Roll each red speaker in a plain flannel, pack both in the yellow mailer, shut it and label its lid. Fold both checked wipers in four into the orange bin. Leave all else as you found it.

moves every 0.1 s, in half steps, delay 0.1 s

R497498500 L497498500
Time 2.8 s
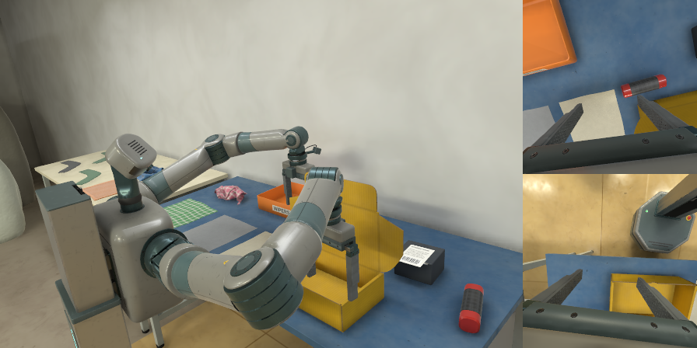C518 R523645461500600500442500581128e486590386 L518648591500600500558500419128e443592628

R497494500 L497494500
R497482500e503484500 L497482500e503486498
R497464500e503466500 L497466502e503470498
R496446501e502448503 L497446502e503452498
R496432501e501438504 L496434501e502442496
R496430501e501436504 L497430500e503440493
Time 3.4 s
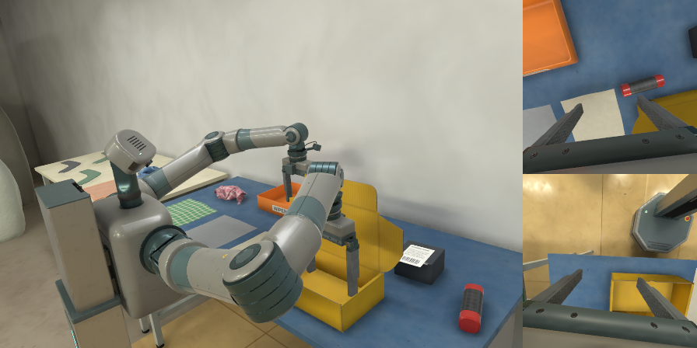C518 R524640461500600500442500581128e486586386 L518644591500600500558500419128e443588628

R497432500e501438504 L497432500e503440493
R497442500e504446502 L497442500e504448495
R498444501e504446502 L498444501e503448498
R498444501e504444502 L498444501e503448498
R498440501e503442500 L497442502e503446498
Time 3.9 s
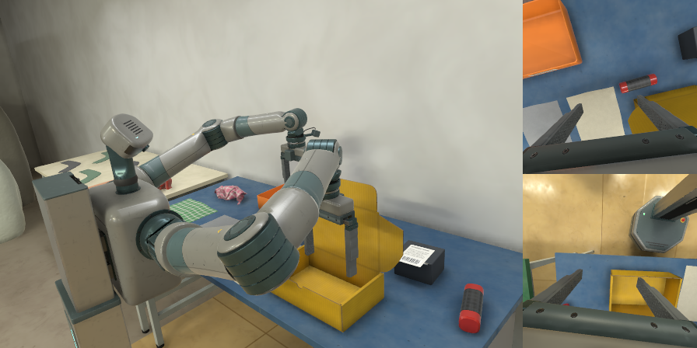C518 R523628461500600500442500581128e486574386 L518631591500600500558500419128e443576628

R497442500e503444500 L496444501e503446498
R496452501e504450499 L496452501e503450500
R496468501 L497468500e504466499
hold
hold
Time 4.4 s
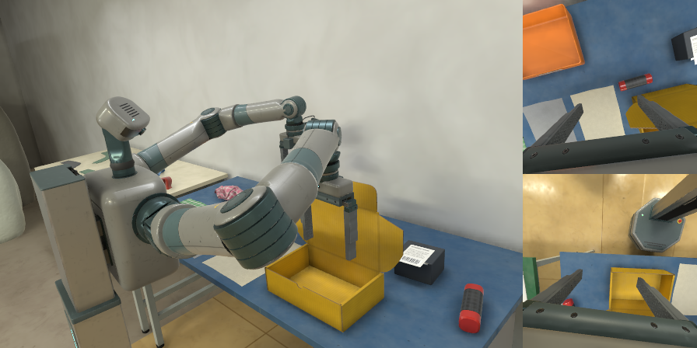C518 R523617461500600500442500581128e486563386 L518621591500600500558500419128e443565628

hold
R497496500
hold
hold
hold
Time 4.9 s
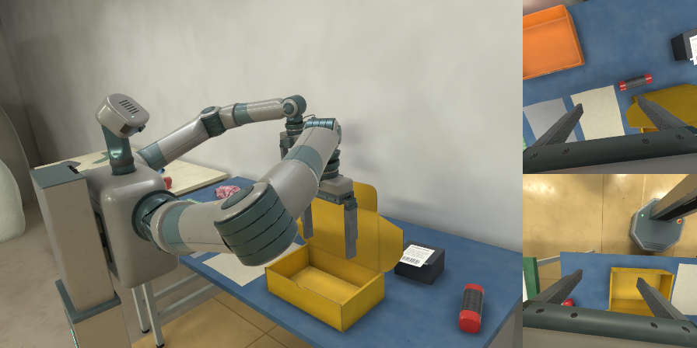C518 R523617461500600500442500581128e486562386 L518621591500600500558500419128e443565628

R500498500502502499500
R507500500503508500500
R518500497504516499500
R530504494507524500500e508528494
R542506490512534499500e511544492
R554510486516542501500e515558490
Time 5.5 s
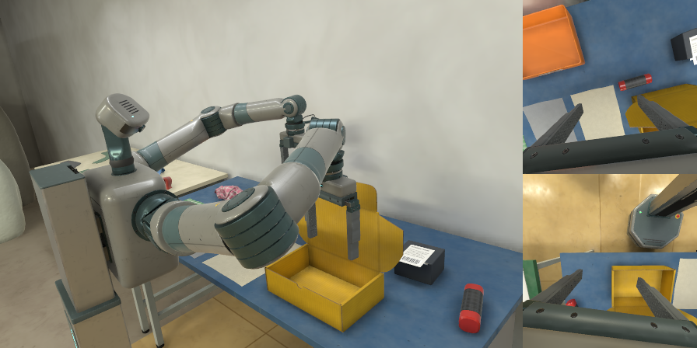C518 R526617461500600502447498585128e486564385 L518621591500600500558500419128e443565628

R564514484517552503500e516558491
R575522481519558506500e521566495
R585530481519566506500e526572499
R592538481520570510500e530582501
R598548482519576513500e539588509
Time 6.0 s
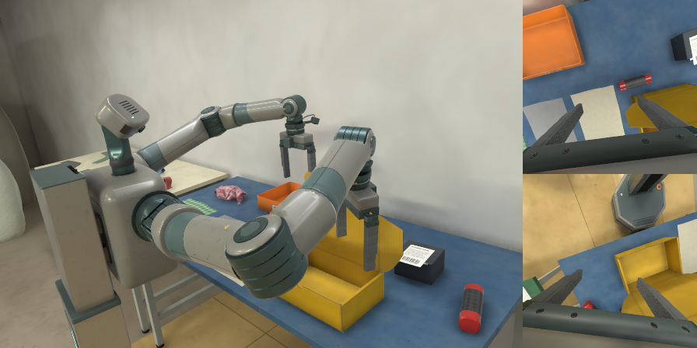C518 R540621458499599515480486597128e489576383 L518621591500600500558500419128e443565628

R602558484517580517500e547592518
R606568486517582520500e556594527
R606576493513584522500e559594539
R606582501511584526500e565592547
R606586511505584528500e572582559
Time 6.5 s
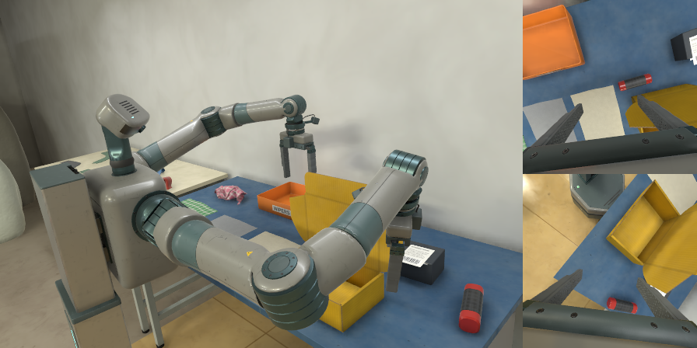C518 R561633455498596528536475590128e497593387 L519621591500600500558500419128e443565628

R603590520502584530500e575570572
R601588529498584531500e578562582
R600584537492584530500e581552592
R593576542488578528500e581536600
R586564545486576525500e577524602
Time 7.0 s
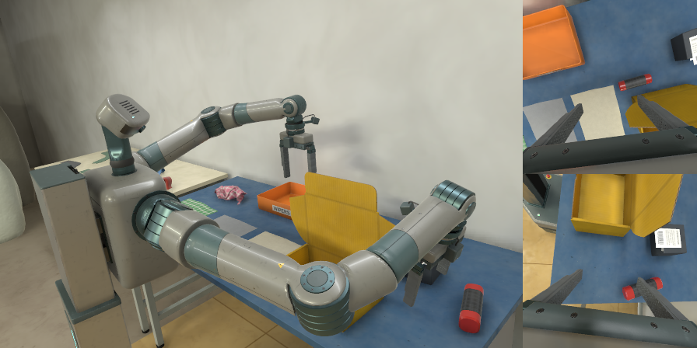C518 R582651459494595531583487554128e511607401 L519621591500600500558500419128e442565628

R581552545482572520500e574510604
R576538544480570517500e566502603
R571524541478566513500e561490604
R565510537475562510500e557480604
R562498532475558506500e548470598
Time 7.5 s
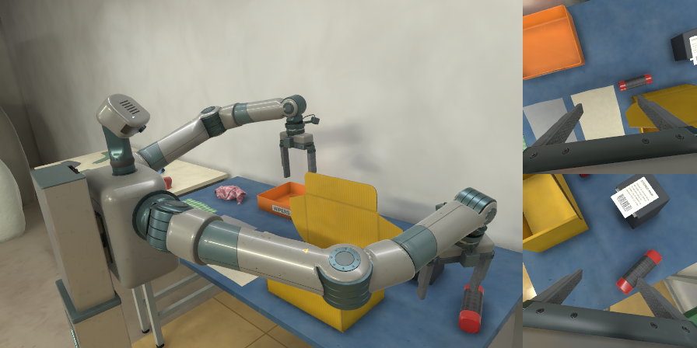C518 R598662468492597523600506507128e525610421 L519621591500600500558500419128e442565628

R556486527475556503500e543468595
R549476521477552499500e536466585
R543470516479546498500e531466581
R537466511480540497500e525462573
R529468506482534496500
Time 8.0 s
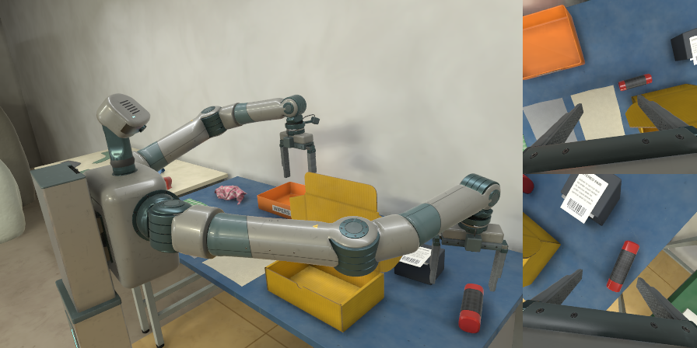C518 R610660473496599510595507468128e532603438 L519620591500600500558500419128e442564628

R524468503487528495500
R517474503489520495500
R511480502492514496500
hold
hold
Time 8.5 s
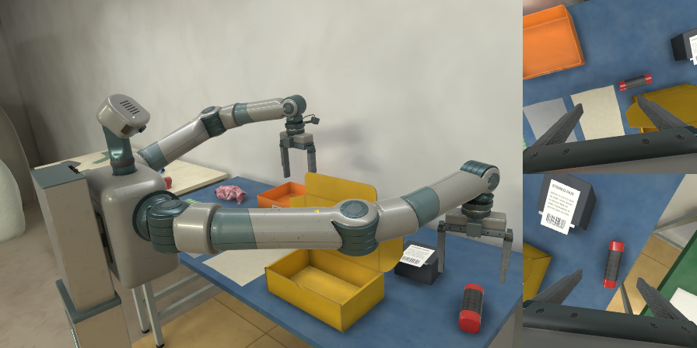C518 R615655474499600501587501451128e535598447 L519621591500600500558500419128e442565628

hold
R496496501
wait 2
R493494500
R491492501
hold
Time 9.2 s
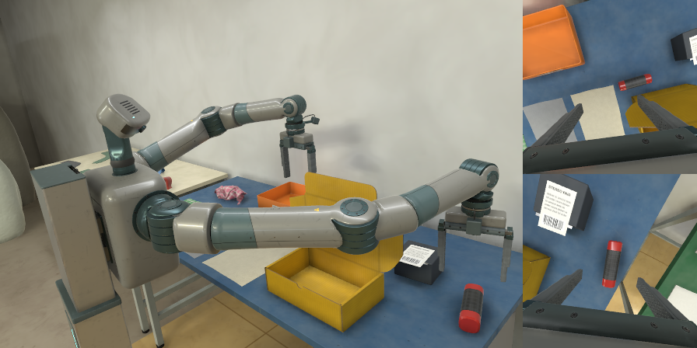C518 R616655474500600500586500449128e535598447 L519621591500600500558500419128e442565628

hold
hold
R496498501500500500496 L496498501500502500497
R496502501 L500498500499508498500
R498506501500500500493 L503500500497516500491
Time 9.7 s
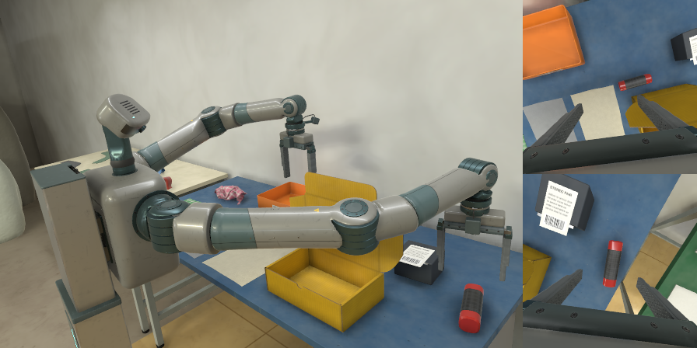C518 R615654474500600500586500449124e535597446 L519621591500600500558500419128e442565628

R500512503 L509502499497526500500
R500518503500500500493 L510504497496536501494
R500522503 L514508495496542501500
R501522502500502500494 L514512492494544499495
R502522503 L515516490494544499500
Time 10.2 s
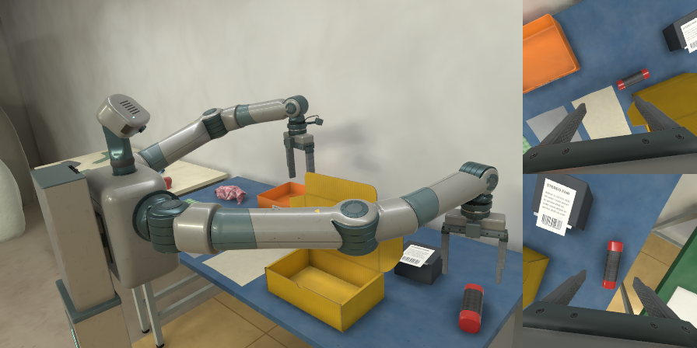C518 R616657475500600500586500449110e535599447 L521621591499600498543498410113e444567627

R501520504502500499495 L515520490494546499496
R501522504 L515522487496546501500e521520475
R500522503500500500495 L515524487496546501495
R500522503 L516528484496544501500
R500522503499500498496 L514532482494544499496
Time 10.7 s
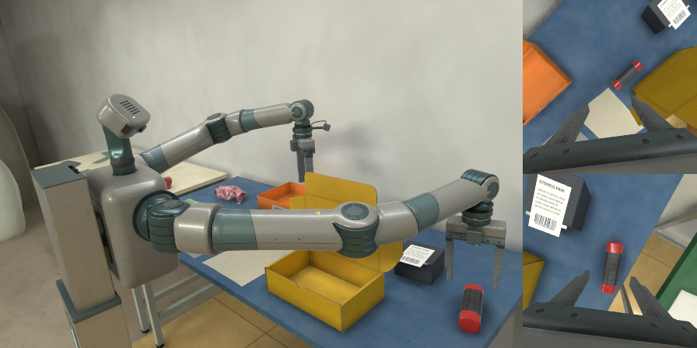C518 R617662475500600500586501449094e535601449 L524626588498600494512495401099e447571625

R500522503 L514536482494544499500
R498522501499500498497 L515538480494544499496
R497522500500500500500 L517540478496544501500
R498522501 L517542478496544501497
R497522502 L517544478496544501500
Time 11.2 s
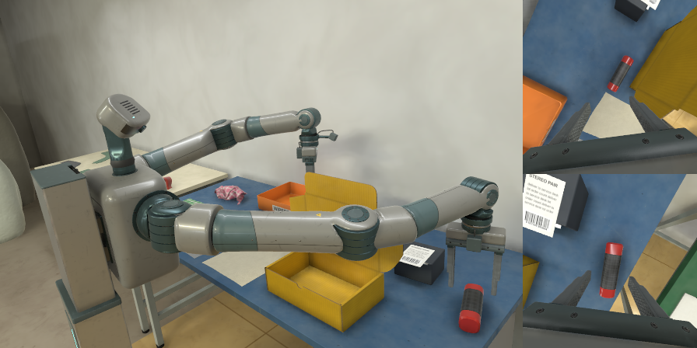C518 R617667476500600500586500449087e535603450 L528633585495600492481491402091e452577620

R497522502500500500497 L515546477494544499497
R494522502 L515548477494544499500
R496522501 L515552477494546499497
R496522501 L517554476494546499500
R496522501502500499497 L516556474494544499500
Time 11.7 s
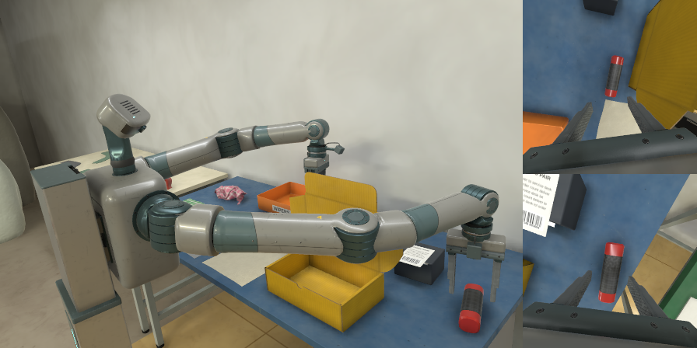C518 R617673476500600500586500449084e536606451 L532643580492599490452487413082e456584614

R496522501 L516556474496542501500e524536444
R496522501 L516560471496538501495e524532437
R496522501 L516570464497526500500
R496524501 L515586455
R496522501 L507600451
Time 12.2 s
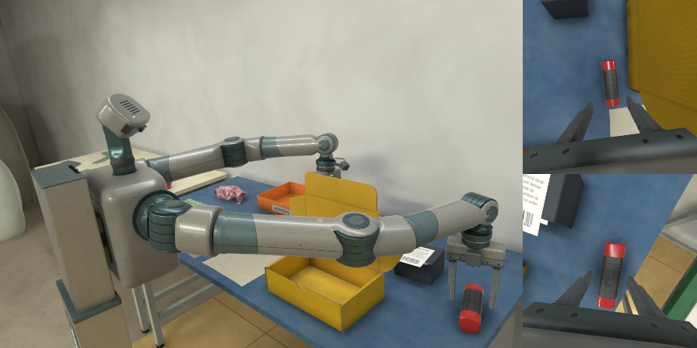C518 R618678476500600500586500449081e535608451 L536655575488599489430484430077e461591604

R496520501 L501608453
R494520499 L493606466
R494516499 L488596476
R494514499 L489578488
R496510501 L488560494
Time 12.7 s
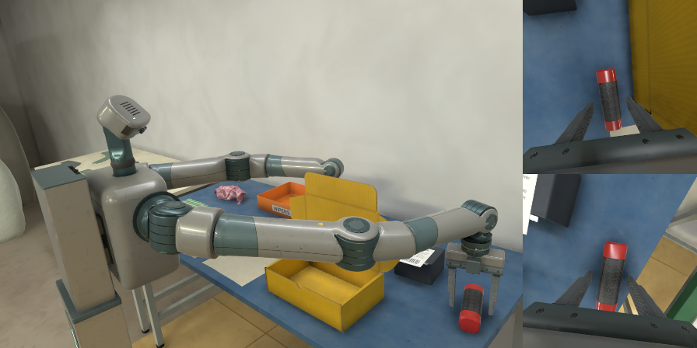C518 R618683476500600500586500449081e535611451 L538676566488599489429484432077e463604599

L492536496
hold
L494504499500502500500
hold
hold
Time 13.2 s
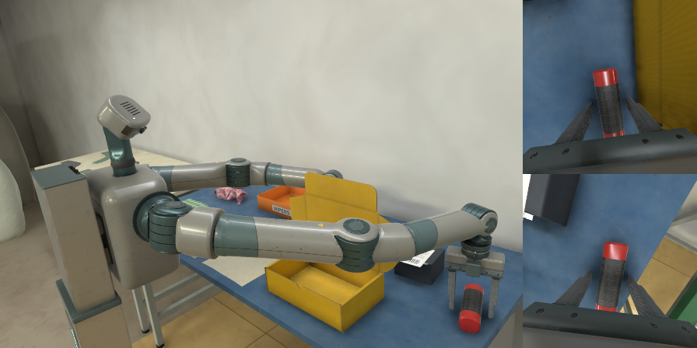C518 R618684476500600500586500449081e535612452 L537684565489599489429484432077e463609599

hold
R496496501500500500460 L497498502500500500460
R496496501500500500460 L498498501500500500460
R496496501500500500462 L497498500500500500460
hold
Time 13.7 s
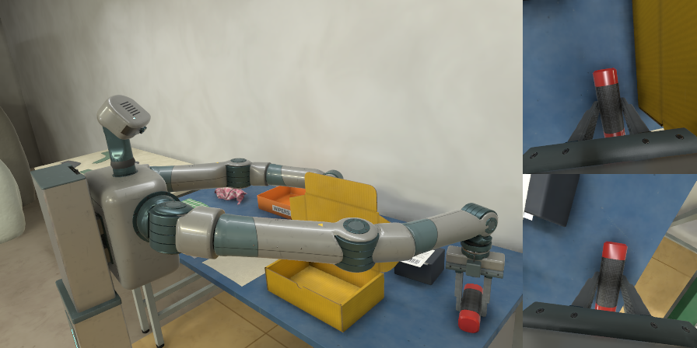C518 R618684476500600500586500449048e535612452 L537684565488599489428484432050e463609598

hold
L496496501
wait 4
L494494502
L491494501
hold
hold
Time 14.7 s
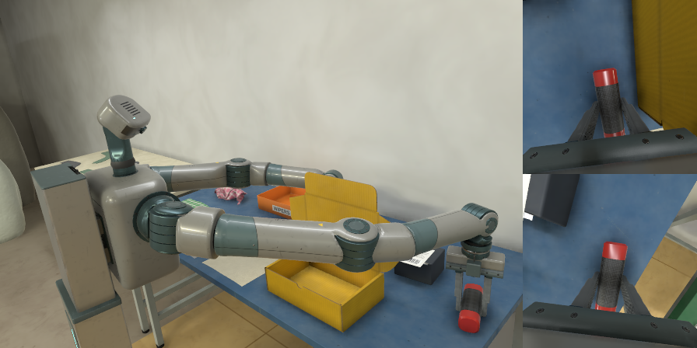C518 R618684476500600501586501449048e535611452 L536684566488599489428484432051e463609599

L496494501
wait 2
R493474500 L497478507e499484496
R492450499 L496458515
R489420495499498498500 L490436527
R484404492499492498500 L480424534500500497500
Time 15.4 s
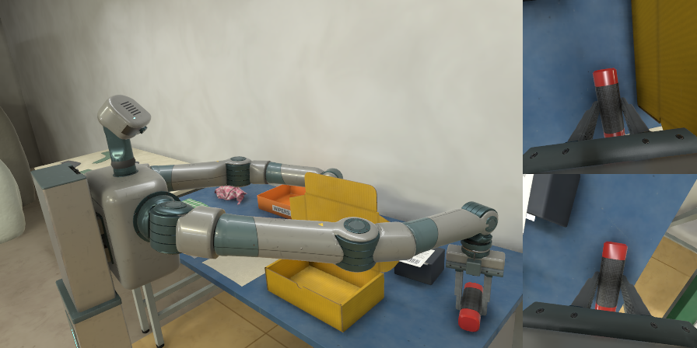C518 R618682476500600500586500449048e535610451 L536682566488599489428484432051e462607600

R472406485500480500500 L468428545
R460414475500470500500 L457436553502502496500
R442426463501462502500 L446448565e464468587
R426434452500458500500 L439454573503504498500
R413440444501456502500 L432458580503504498500
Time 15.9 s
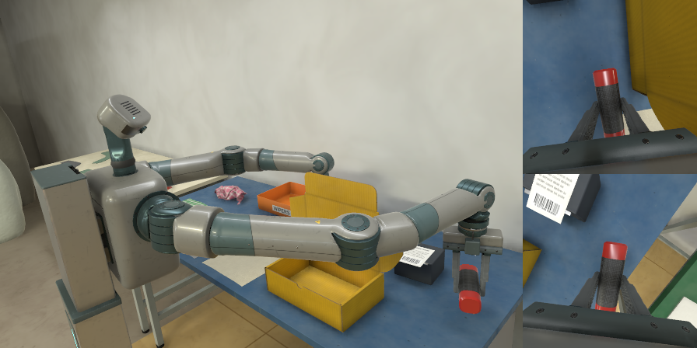C518 R613666472500600500592499461048e533604440 L530669575490599491427486433051e457600614

R405444440501456502500 L427462584505504497500
R404450441501456502500 L425464585
R407456446501456502500 L429464583502502496500
R413462454501456502500 L431464579502504496500e436476580
R417468463501458502500e458486434 L432464573502504496500
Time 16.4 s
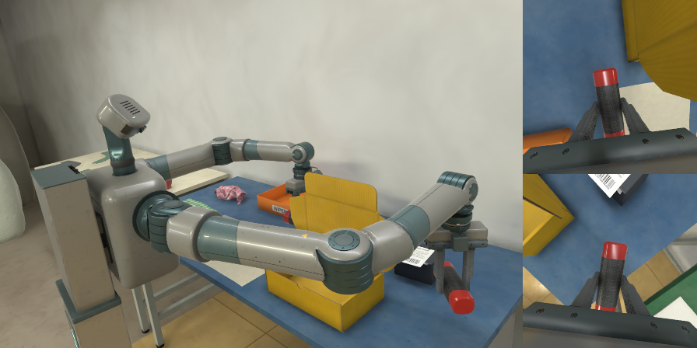C518 R596655460501600500600499491048e523601416 L517662591493600493426490434051e445595634

R416472479501460502500 L427464567505506497500
R411472492498462501500 L425464561503506498500
R403474508500464500500 L419464555503506498500
R396474520500464500500 L414464551502506496500
R390476534501464502500 L409464545502506496500
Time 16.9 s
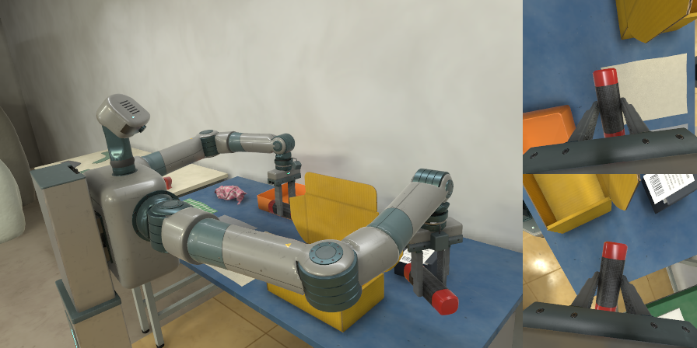C518 R579650455501600500598499519048e513598403 L502655604495600496423494436051e431590649

R382478545500462503500 L404466541502506496500
R377480555500462503500 L401466536503506498500
R375484562501464502500 L401468534503506498500
R380486566501466502500 L406470530503506498500
R390490563501470502500 L414474524
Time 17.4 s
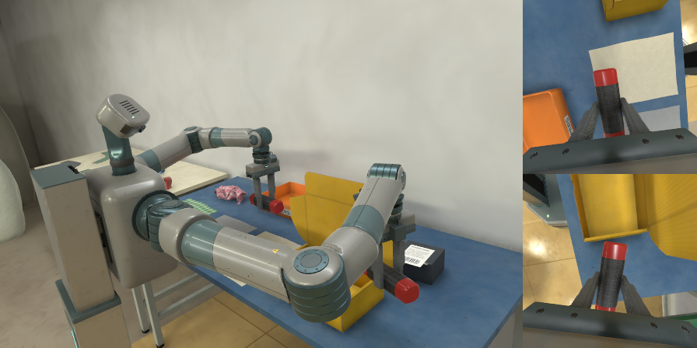C518 R556647463501600499590499543048e507597396 L484649612499600498420498440051e414587660

R409492555501476502500 L428478519502504499500e444488528
R429494545501482502500 L443484513502502499500e455486520
R455496530501488502500 L464488508
hold
R490496507
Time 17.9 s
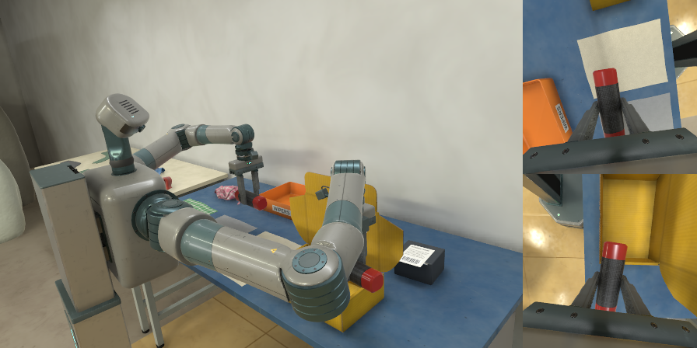C518 R539646473501600500582499557048e508597396 L470646616500600500419500442051e402584666

L496496501
hold
hold
hold
hold
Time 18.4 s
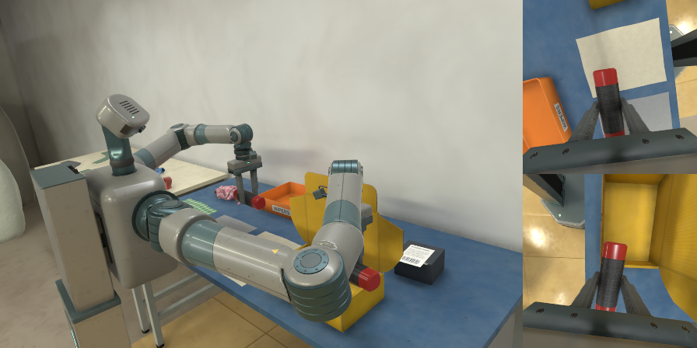C518 R538646474500600500581500558048e508597397 L470645616500600500419500442051e401584666

R498496501 L499500498
hold
hold
hold
hold
B498503501
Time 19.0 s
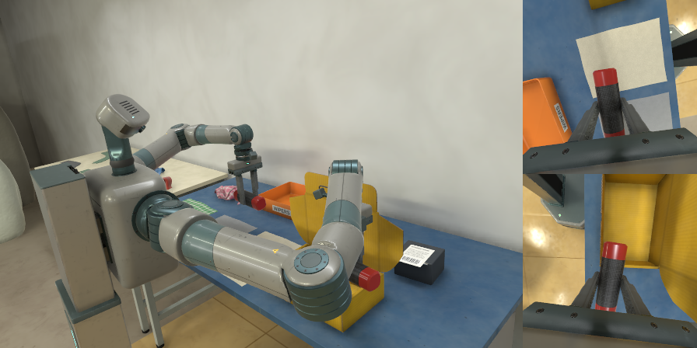C518 R538646474500600500581500558048e508597397 L470646616500600500419500442051e401584666

B491512505
R496496501 B481524511
B471536516
B465544520
B463547521
